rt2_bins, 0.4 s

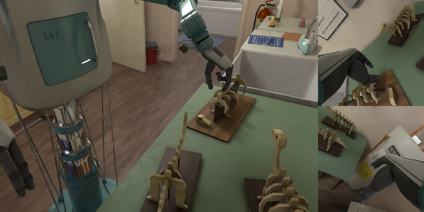R 401 -315 1098, 0 0 -100, 100 0 0, 96, tips 15 -12 123, 21 106 124, 4 106 125. L 494 316 1052, 1 0 -100, -96 -27 -1, 16, tips 15 -25 125, 15 -69 125, 6 -43 74. Base. Camera 825 -382 1446, -55 64 -53, 76 65 0

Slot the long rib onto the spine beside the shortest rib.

0 128 128 128 128 128 128 0 128 128 128 128 128 128 128 128 128 114 204 128 128 130 117 212 128 128 128 128 128 128 128 128 128 128 128 128
